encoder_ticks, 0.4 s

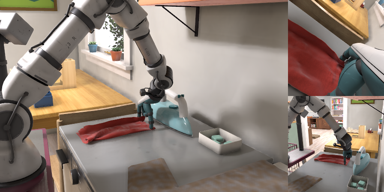R joints -7 37 12 107 45 39 -117, 763 155 866, 1 -4 -100, -12 99 -4, 57, tips 15 0 124, 15 101 125, 6 43 73, -10 41 65. Camera 358 -849 1288, 35 89 -27, 93 -37 1
1966,2470,2188,3264,2559,2495,721,57,15,0,124,15,101,125,6,43,73,-10,41,65

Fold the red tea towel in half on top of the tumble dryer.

1875,2452,2118,3247,2468,2490,838,53,15,2,124,15,96,126,6,43,73,-10,41,65
